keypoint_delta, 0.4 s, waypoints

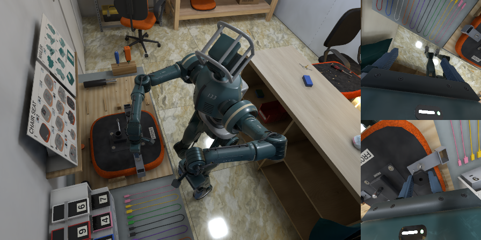R -155 1103 642, 0 100 0, 3 0 -100, 37. L 98 892 382, 0 100 0, -52 0 85, 110. Base. Camera 1277, 6 78 62, 100 -7 0

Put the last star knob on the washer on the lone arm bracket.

R501525500501501491500501511 L500500500 B500500500
